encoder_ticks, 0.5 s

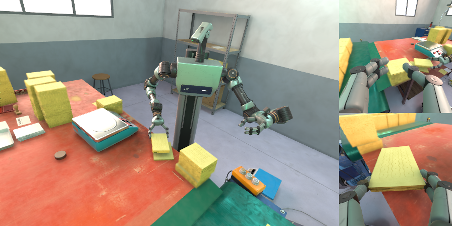R joints -49 24 138 1 -25 106, 374 -241 830, 87 17 -47, 19 -98 0, 99, tips 0 -57 146, 12 59 147, -12 58 147. L joints 36 30 90 97 -85 40, 600 197 1100, 30 -92 -25, -95 -31 0, 30, tips 0 24 146, 12 -23 147, -12 -23 147. Torso joints 651. Camera 1373 -211 1591, -87 2 -50, -2 100 9
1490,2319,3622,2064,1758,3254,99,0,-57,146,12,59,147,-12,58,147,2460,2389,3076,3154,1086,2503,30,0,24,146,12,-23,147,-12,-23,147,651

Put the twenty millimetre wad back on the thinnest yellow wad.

1482,2318,3619,2074,1772,3238,87,0,-46,147,12,47,148,-12,50,148,2460,2389,3077,3154,1086,2503,30,0,24,146,12,-22,146,-12,-23,147,651
